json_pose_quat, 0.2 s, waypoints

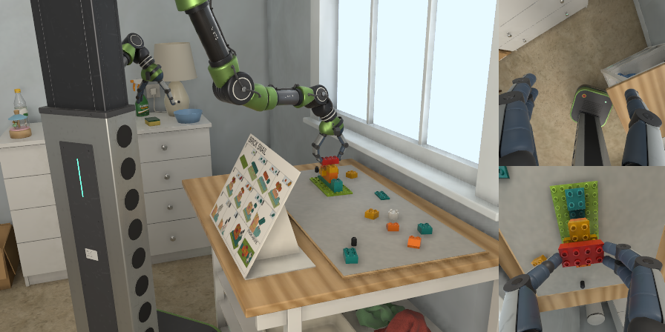R 540 -494 117, -4 4 -100, -61 79 6, 57, tips 0 -37 145, 12 38 146, -12 38 146. L 476 221 306, 19 10 -98, 19 -98 -6, 126, tips 0 75 145, 12 -74 147, -12 -74 147. Base. Camera -1102 -1009 634, 85 44 -30, 45 -89 -4
{"right": {"position": [0.540, -0.494, 0.117], "rotation": [0.011, 0.324, -0.946, -0.027], "gripper": 0.057, "thumb": [0.000, -0.037, 0.145], "index": [0.012, 0.038, 0.146], "middle": [-0.012, 0.038, 0.146]}, "left": {"position": [0.476, 0.221, 0.306], "rotation": [0.039, -0.990, -0.092, -0.098], "gripper": 0.126, "thumb": [0.000, 0.075, 0.145], "index": [0.012, -0.074, 0.147], "middle": [-0.012, -0.074, 0.147]}, "base": [0.000, 0.000, 0.000]}

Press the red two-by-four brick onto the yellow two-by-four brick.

{"right": {"position": [0.543, -0.492, 0.116], "gripper": 0.042, "thumb": [0.000, -0.013, 0.139], "index": [0.012, 0.017, 0.142], "middle": [-0.012, 0.016, 0.142]}}
